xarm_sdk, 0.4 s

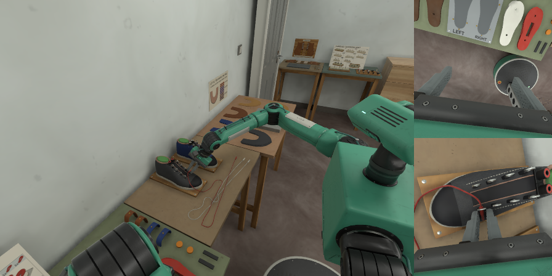R 747 -131 75, 48 27 -84, 88 -12 47, 14. L 456 533 367, 0 0 -100, 0 -100 0, 110. Base. Camera 315 599 817, 35 -76 -54, -91 -41 -2
right.set_servo_cartesian([747.1, -131.4, 74.5, 150.9, -17.0, 91.3])
right.set_gripper_position(105)
left.set_servo_cartesian([455.9, 533.5, 367.1, 179.9, 0.2, 0.0])
left.set_gripper_position(850)
base.move(0.0, 0.0, 0.0)

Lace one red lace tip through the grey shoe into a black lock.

right.set_servo_cartesian([747.2, -131.7, 73.6, 150.7, -17.0, 91.4])
right.set_gripper_position(3)
left.set_servo_cartesian([455.7, 533.2, 367.2, 179.9, 0.1, 0.0])
base.move(0.0, -0.1, 0.0)
